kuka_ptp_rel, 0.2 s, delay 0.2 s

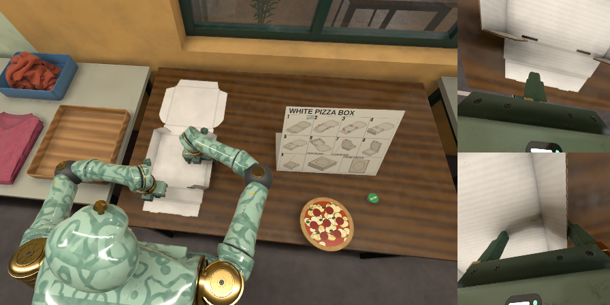R joints 95 20 -95 84 -129 102 34, 542 -85 18, -1 -6 -100, -1 -100 6, 110. L joints 81 23 -76 126 126 -134 -32, 364 59 73, 0 1 -100, -1 -100 -1, 0. Torso joints 234. Base. Camera 139 -273 997, 42 7 -90, 10 -99 -3

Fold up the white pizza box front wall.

R: PTP_REL {A1 -0.34, A2 -1.42, A3 -0.07, A4 -3.86, A5 0.45, A6 -0.62, A7 -2.11}
R: GRIP(110.0)
L: PTP_REL {A1 -5.02, A2 -0.53, A3 -1.66, A4 -0.44, A5 -5.93, A6 -0.04, A7 -0.73}
SET_torso({t1 1.3})
